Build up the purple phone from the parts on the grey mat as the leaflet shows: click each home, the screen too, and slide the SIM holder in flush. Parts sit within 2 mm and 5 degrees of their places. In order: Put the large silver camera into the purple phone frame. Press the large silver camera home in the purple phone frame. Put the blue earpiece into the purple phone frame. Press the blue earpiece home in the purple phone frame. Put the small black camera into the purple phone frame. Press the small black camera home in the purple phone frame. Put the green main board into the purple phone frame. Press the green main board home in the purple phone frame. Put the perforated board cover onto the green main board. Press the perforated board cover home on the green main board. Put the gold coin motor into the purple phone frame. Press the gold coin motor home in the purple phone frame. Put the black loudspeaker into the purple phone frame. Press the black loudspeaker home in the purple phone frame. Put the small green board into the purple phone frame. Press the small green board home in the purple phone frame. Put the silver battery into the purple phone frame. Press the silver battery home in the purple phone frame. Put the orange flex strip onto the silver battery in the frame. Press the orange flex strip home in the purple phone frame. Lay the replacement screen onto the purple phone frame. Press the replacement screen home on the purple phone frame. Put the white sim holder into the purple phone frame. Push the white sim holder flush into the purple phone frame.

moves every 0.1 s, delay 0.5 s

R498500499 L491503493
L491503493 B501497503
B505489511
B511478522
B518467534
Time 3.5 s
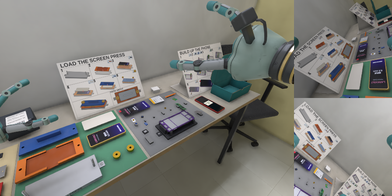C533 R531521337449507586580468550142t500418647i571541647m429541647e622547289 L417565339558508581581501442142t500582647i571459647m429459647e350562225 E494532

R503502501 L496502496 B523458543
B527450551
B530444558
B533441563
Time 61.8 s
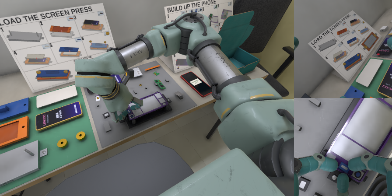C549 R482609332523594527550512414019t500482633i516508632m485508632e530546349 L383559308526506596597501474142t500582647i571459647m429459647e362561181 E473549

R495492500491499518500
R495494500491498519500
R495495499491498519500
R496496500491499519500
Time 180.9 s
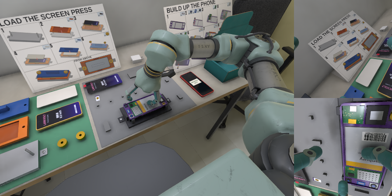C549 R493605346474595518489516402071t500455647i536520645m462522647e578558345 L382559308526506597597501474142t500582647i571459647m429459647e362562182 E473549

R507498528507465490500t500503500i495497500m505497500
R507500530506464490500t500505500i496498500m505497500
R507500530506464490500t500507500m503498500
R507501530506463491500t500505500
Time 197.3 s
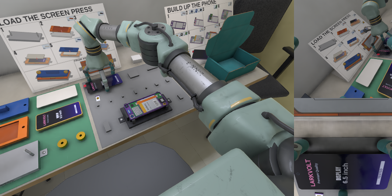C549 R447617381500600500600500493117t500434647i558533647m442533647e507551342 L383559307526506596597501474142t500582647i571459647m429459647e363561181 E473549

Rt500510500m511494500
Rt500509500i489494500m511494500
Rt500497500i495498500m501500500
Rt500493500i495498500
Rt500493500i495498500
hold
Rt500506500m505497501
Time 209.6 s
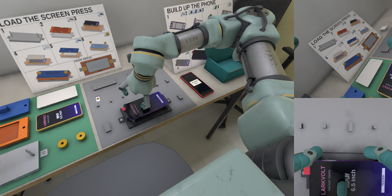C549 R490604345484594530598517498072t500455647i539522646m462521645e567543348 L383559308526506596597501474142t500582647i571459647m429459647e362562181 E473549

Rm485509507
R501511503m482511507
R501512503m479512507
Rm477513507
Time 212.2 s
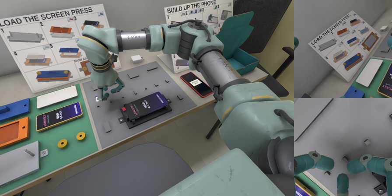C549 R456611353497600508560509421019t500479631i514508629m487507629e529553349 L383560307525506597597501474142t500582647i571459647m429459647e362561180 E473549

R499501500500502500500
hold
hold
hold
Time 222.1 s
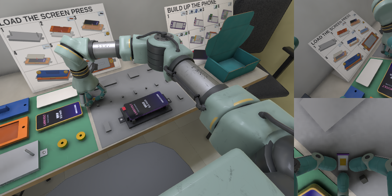C549 R441620351500600500574500433023t500479633i517511633m485509632e512557344 L383559307526506596597501474142t500582647i571459647m429459647e363561181 E473549

R501494500
R501491500
R501489499
R501489499
Re497500499
hold
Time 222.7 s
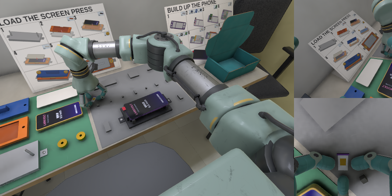C549 R441620351500600500574500433028t500478633i519511633m481511632e512557344 L383559307526506596597501474142t500582647i571459647m429459647e363561181 E473549

hold
hold
hold
R502496500500493500500t500502499i498499499m501499499
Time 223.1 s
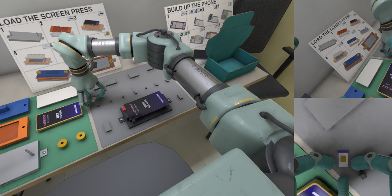C549 R441617351500600500574500433028t500478633i519511633m481511632e512555344 L383559307526506596597501474142t500582647i571459647m429459647e363561181 E473549

R502493500499486500500t500504499i496497498m504497498
R502491501499477501500t500501500i499499500m501499500
R502492501498471501500t500502499i497498499m503498499
R502493501498466501500t500499500i499500500m500500501
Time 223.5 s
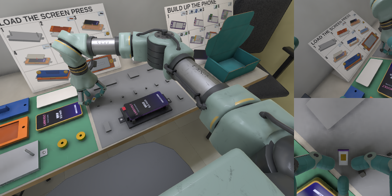C549 R441616352500600499574500433028t500478633i519511633m481511632e512556344 L383559307526506596597501474142t500582647i571459647m429459647e363561181 E473549

R502494501497463502500t500500501i501500501m499500501
R501494501497462502500
R501495500497462503500
R501496500498462503500
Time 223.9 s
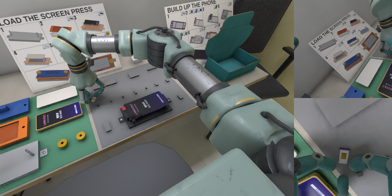C549 R441615352499600498587500450023t500480632i517510632m483510631e512553345 L383559307526506596597501474142t500582647i571459647m429459647e363561181 E473549

R501496500498462504500
R502496501498462504500
R502497501497462504500
R502497501497462504500
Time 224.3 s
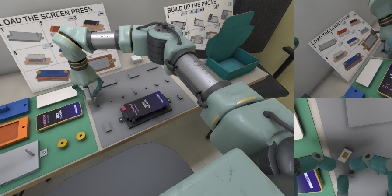C549 R441613352499600495599500489023t500480633i517509632m483509632e512551345 L383559307526506596597501474142t500582647i571459647m429459647e363561181 E473549

R502497501498462504500
R502497501498462505500
R502497500498462505500
R502497501498462506500
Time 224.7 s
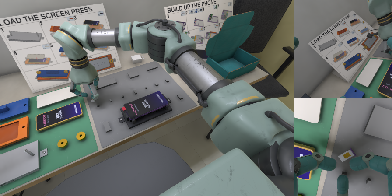C549 R441612352498600491595505531024t500480633i517509633m483509632e512549345 L383559307526506596597501474142t500582647i571459647m429459647e363561181 E473549

R501497501498462506500e496503499
R501497501498464506500
R501498500498468505500
R502498500499473505500
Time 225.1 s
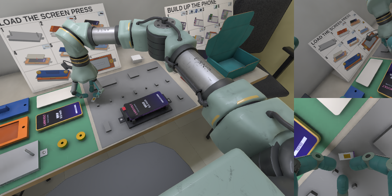C549 R441612353497599488573510568024t500480633i517509633m483509632e512547344 L383559307526506596597501474142t500582647i571459647m429459647e363561181 E473549

R502499500499478504500
hold
R502498500500493501500
hold
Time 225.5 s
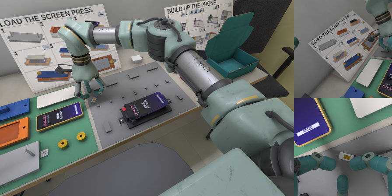C549 R441612353497599484539516591024t500480633i517509633m483509632e512549344 L383560307526506596597501474142t500582647i571459647m429459647e363561180 E473549

hold
hold
R501505500
R502512501500500501500
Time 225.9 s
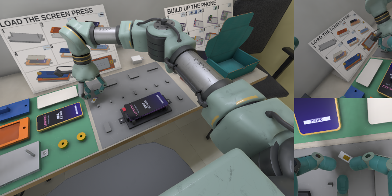C549 R441612353496598483521518596024t500480633i517509633m483509632e512549344 L383560307526506596597501474142t500582647i571459647m429459647e363561180 E473549

R502519502
R502521502
R502518501
R502514500
hold
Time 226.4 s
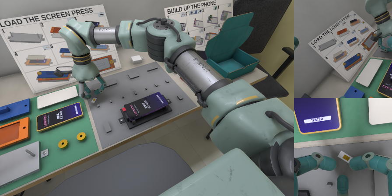C549 R441614353497598483520517596024t500480633i517509633m483509632e511549344 L383560307526506596597501474142t500582647i571459647m429459647e363561181 E473549

R501503499
hold
R501500499
Rm500501501
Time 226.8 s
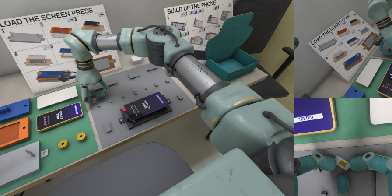C549 R442620354496598483520518596024t500480633i517509633m483509632e512553344 L383560307526506596597501474142t500582647i571459647m429459647e363561180 E473549

Ri500501501
Rt500505500i496498501m504498501
hold
Rt500505500i495498500m504498500
R502501499t500501499i498499499m502499499
Rt500503498i494497497m506498497
Rt500503497i493497496m507497496
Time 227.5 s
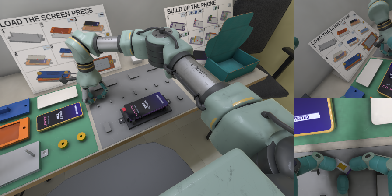C549 R441621354496598483520517596023t500480633i517509632m483509632e511554344 L383560308526506596597501474142t500582647i571459647m429459647e363562181 E473549

Rt500504498i493497496m507497496
Rt500502499
hold
hold
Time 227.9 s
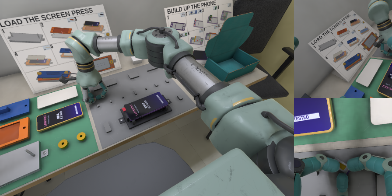C549 R442621354496599483520517596015t500486632i514507632m486507632e511554344 L383560308526506596597501474142t500582647i571459647m429459647e363562181 E473549

Rt500497503i498502501m503502501
R501499498i497503501
R501497498
R501495499i496502500m504502500
R501493500
R502493500i496501499m505501499
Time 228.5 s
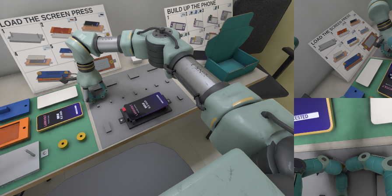C549 R442621354496599483520517596012t500489631i514505632m486506632e511554344 L383560307526506596597501474142t500582647i571459647m429459647e363562181 E473549

R502494499m505500498
Ri495500498m505499498
Ri495499497m505498497
Ri494499497
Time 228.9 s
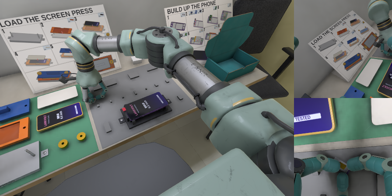C549 R442620354496598483520517596015t500486633i514508634m486508634e511553344 L383560307526506596597501474142t500582647i571459647m429459647e363562181 E473549

Ri494499496m506498496
hold
Ri494499496
R503497499i493498496m507498496
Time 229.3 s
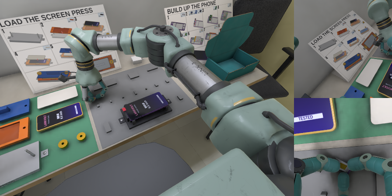C549 R442619354496598483520517596015t500486633i514508634m486509634e512553345 L383560307526506596597501474142t500582647i571459647m429459647e363561180 E473549

R507492496
R513487492500502500500i493498495m508499495
R522484486501507499500i492498495
R529484482501514498500
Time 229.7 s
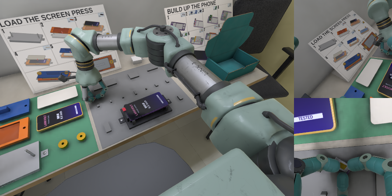C549 R442619354496598483520517596015t500486633i514508634m486507634e512553344 L383560307526506596597501474142t500582647i571459647m429459647e363561180 E473549

R532486480502524497500i491498495
R532488480502531496500i491498494m509500495
R530491480503536496500
R529492481503538496500i490498494
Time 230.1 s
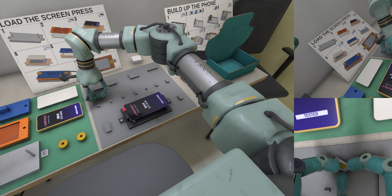C549 R445616352496599483522517596014t500486633i514508634m486506633e516551346 L383560307526506596597501474142t500582647i571459647m429459647e363561180 E473549

R527493482503539497500i490498494m510500495e525506505
R526493484503539497500
R525494484502540498500i489498494
R525494485502540498500i489498493m511500494
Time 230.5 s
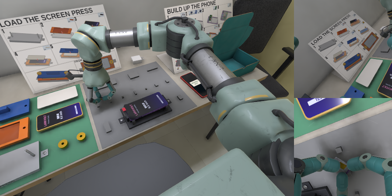C549 R454613346495599487550513586014t500486633i514507633m486507633e527549349 L383560307526506596597501474142t500582647i571459647m429459647e362562180 E473549

R524495484502540499500
R524496485503539499500i488498493
R523496485503539500500
R523496485503539500500
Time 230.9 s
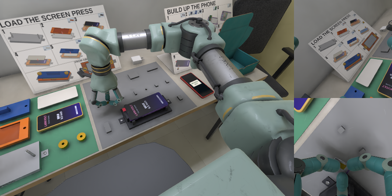C549 R462611341494600493582508557014t500486633i514507633m486507633e536551350 L383561308526506596597501474142t500582647i571459647m429459647e363562181 E473549

R524496485502540501500i487498492m512500493
R524496485502540501500
R524497485502540502500m513500493
R523496485502539503500i486498492
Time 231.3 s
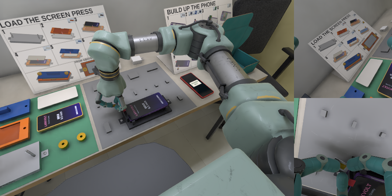C549 R470610336494600499598507516014t500486633i514507633m486507633e542553351 L383561308526506596597501474142t500582647i571459647m429459647e362562181 E473549

R524497484502539503500
R525497484502539504500m514500492
R525498484502539504500
R525498484502537505500i485497491e510515498
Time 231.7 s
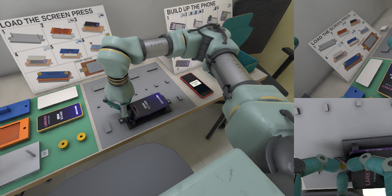C549 R477609331493600505596508472014t500486633i514507633m486507633e548555351 L383561308526506596597501474142t500582647i571459647m429459647e362562181 E473549

R525499484501534505500
R525500484501528504500m514500491
R523502485501520503500i484498491m515499491
R520502488501512501500i489501495m510497494
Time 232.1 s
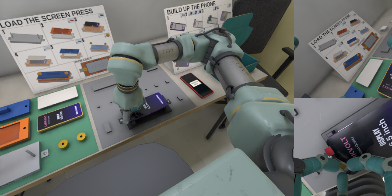C549 R484609327492599511575513435014t500486633i514507633m486507633e552558350 L383561308526506596597501474142t500582647i571459647m429459647e362562181 E473549

R513502492i503502503m498500502
R507500496500502500500i506502504m496500503
Ri506502503m495500503
Rm495498502
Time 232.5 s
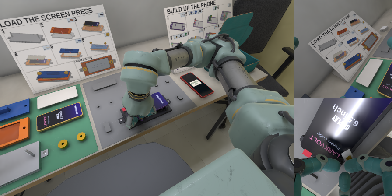C549 R492608322492599515548517414005t500486633i506505628m494509629e555562350 L383560308526506596597501474142t500582647i571459647m429459647e362562181 E473549

Rm497498501
hold
hold
hold
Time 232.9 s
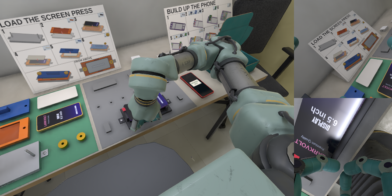C549 R495609320492598516543518412010t500486633i510506632m491509632e556563350 L383560308526506596597501474142t500582647i571459647m429459647e362562181 E473549

hold
hold
hold
R510498504499500500500t500498499i502501500m498501500
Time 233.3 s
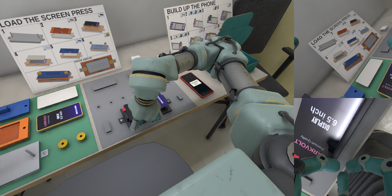C549 R495609320492598516544518412011t500486633i512507632m488507632e556563350 L383560308526506596597501474142t500582647i571459647m429459647e362562181 E473549

R521496509499500499500t500492499i507504500m493504500
R535494516498500498500t500492500
R544492520498500498500
R553491524497500497500
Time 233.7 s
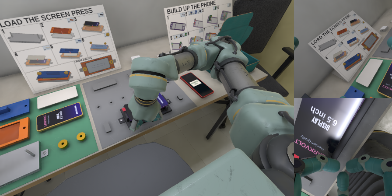C549 R495609320492598516544518412011t500486633i512507632m488507632e556563350 L383560308526506596597501474142t500582647i571459647m429459647e362562181 E473549

R558491525497500497500
R563492524496500497500
R565494520496501497500
R566498513496501497500
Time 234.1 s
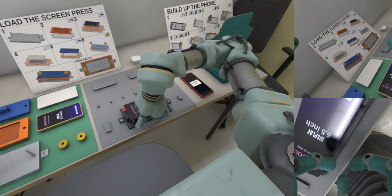C549 R504608324494599514544515411026t500479632i518510632m482510632e569561347 L383560308526506596597501474142t500582647i571459647m429459647e362562181 E473549

R567501507497502498500
R567505500497502498500
R568508495497503499500
R569510491497503499500
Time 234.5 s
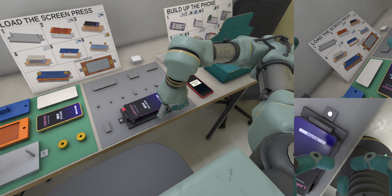C549 R523605332497599510544510411028t500478633i518511632m481511632e593557337 L383560308526506596597501474142t500582647i571459647m429459647e362562181 E473549

R569512489497503499500
R568513487497503499500
R566515485497503500500
R563517482e527483430
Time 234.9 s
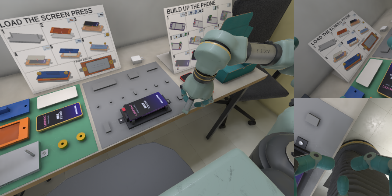C549 R544607333499600506542506410028t500478633i518511632m481511632e614554319 L383560308526506596597501474142t500582647i571459647m429459647e362562181 E473549

R560520478498502500500
R556524473
R552528469499500499500
R548532464
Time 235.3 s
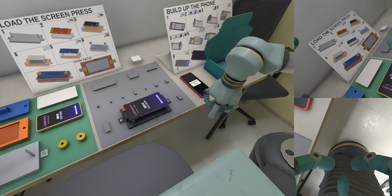C549 R566611329499600502539502408028t500478633i518511632m481511632e629548296 L383560308526506596597501474142t500582647i571459647m429459647e362562181 E473549

R544534461500498500500e504490447
R542536458e501494450
R541537457500498500500e500496453
R539537458e499497458
